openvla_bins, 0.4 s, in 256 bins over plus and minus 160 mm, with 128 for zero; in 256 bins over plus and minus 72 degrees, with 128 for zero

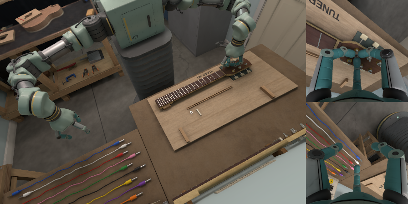R -346 126 672, 16 52 84, 69 -67 28, 80, tips 0 -48 147, 42 24 147, -42 24 147. L 446 -219 855, 16 51 84, 5 -86 51, 10, tips 0 12 132, 12 -7 132, -11 -7 132. Base. Camera 739, -16 -52 -84

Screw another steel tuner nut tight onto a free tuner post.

128 128 128 128 128 128 143 128 128 128 128 128 128 128 128 128 128 130 132 128 128 128 0 128 128 128 128 128 128 128 128 128 128 128 128
